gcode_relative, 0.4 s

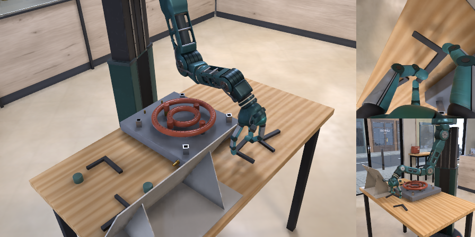R 479 -286 65, 9 -9 -99, -95 29 -12, 90, tips 0 19 123, 61 35 154, -61 35 154. Base. Camera 584 -1195 809, -31 76 -57, 94 35 -5

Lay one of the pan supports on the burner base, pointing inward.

G91 G1 X-42.6 Y-10.2 Z26.2 A-1.5 B18.1 C6.1 S75.0
